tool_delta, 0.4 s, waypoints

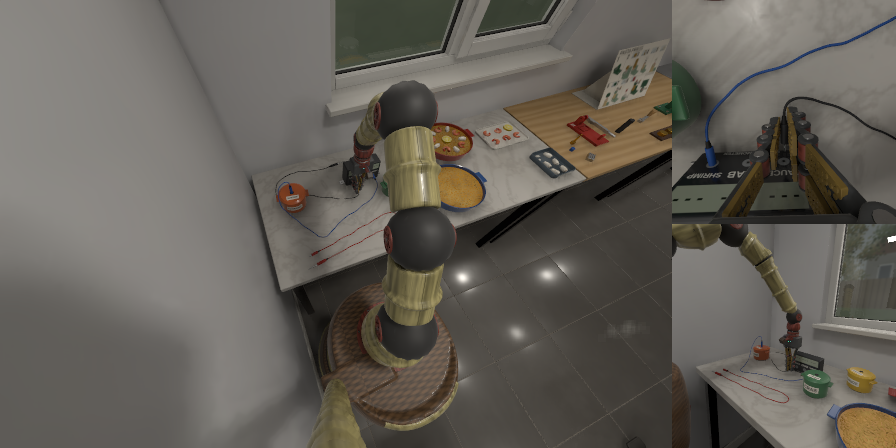R 103 838 682, -1 100 0, -93 -1 -36, 9. Camera 887, 0 87 50, 100 0 0

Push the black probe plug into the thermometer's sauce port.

R501496503501501498491
